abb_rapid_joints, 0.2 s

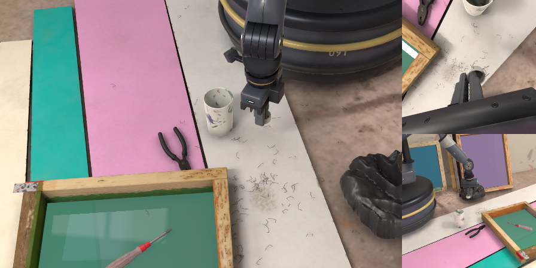R joints -74 78 63 0 39 -78, 205 514 176, 0 0 -100, -46 -89 0, 6. Torso joints 23. Camera 269 1363 1116, 6 -65 -76, -100 0 -7
MoveAbsJ [-74.2,78.3,63.3,0.2,38.6,-78.4], vmax, fine, tool0;
g_MoveTo 5.5;
Set_torso [22.7];

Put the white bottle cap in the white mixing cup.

MoveAbsJ [-71.1,75.4,68.9,0.1,35.9,-90.9], vmax, fine, tool0;
g_MoveTo 5.7;
